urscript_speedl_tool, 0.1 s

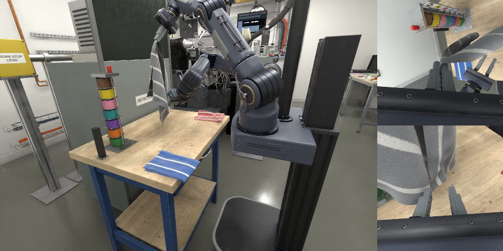R -89 227 892, -46 62 64, 81 0 58, 29. L -146 -83 925, -48 77 -42, 58 64 51, 2. Base. Camera 1247, -1 37 93, 100 3 0

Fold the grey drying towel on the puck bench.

speedl(in_tool([0.000, 0.000, 0.000, 0.00, 0.00, 0.00]), a=5) # right
rq_move(187) # right
speedl(in_tool([0.000, 0.000, 0.000, 0.00, 0.00, 0.00]), a=5) # left
rq_move(254) # left
set_base([0.000, 0.000, 0.00])
